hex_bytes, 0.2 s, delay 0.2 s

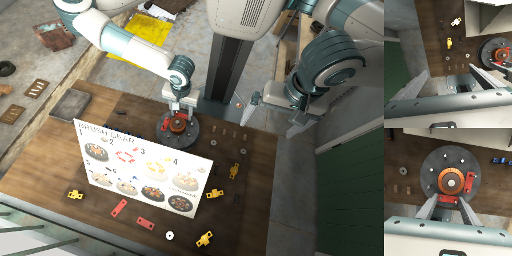R -22 664 379, 0 100 0, -96 0 29, 63. L 237 471 230, 0 100 0, -96 0 27, 128. Base. Camera 746, 3 90 43, 100 -3 0

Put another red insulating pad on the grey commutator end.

800800800800800800950800800800800800800000800800800
